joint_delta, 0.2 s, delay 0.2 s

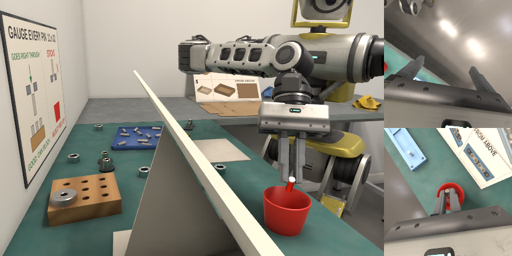R joints 88 -2 -89 85 -116 72 54, 467 155 898, 40 29 -87, 59 -81 0, 10. L joints 38 106 -31 112 105 -92 13, 303 463 960, 0 0 -100, 0 100 0, 110. Torso joints 332. Base. Camera 882 324 1096, -69 -67 -28, -70 71 3

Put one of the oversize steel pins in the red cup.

R462502468500459469515490 B500500500
